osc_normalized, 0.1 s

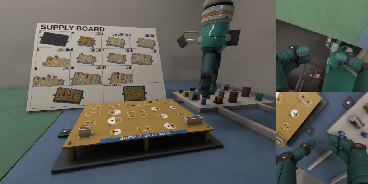R 455 -247 74, 0 0 -100, 73 -68 0, 26, tips 0 -22 145, 12 21 146, -12 21 146. L 272 326 202, 0 1 -100, 28 -96 -1, 43, tips 0 31 130, 12 -29 130, -12 -29 131. Base. Head -11 15. Camera 186 -18 150, 95 -19 -26, -19 -98 0

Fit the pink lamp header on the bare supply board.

[0.090, -0.098, -0.001, 0.003, 0.001, -0.223, 0.60, 0.000, 0.000, 0.000, 0.000, 0.000, 0.000, 0.000, 0.000, 0.000, 0.000, 0.000, 0.000, 0.000, 0.000, 0.000, 0.32, 0.000, 0.000, 0.000, 0.000, 0.000, 0.000, 0.000, 0.000, 0.000, 0.000, 0.000, 0.000, 0.000, 0.000]
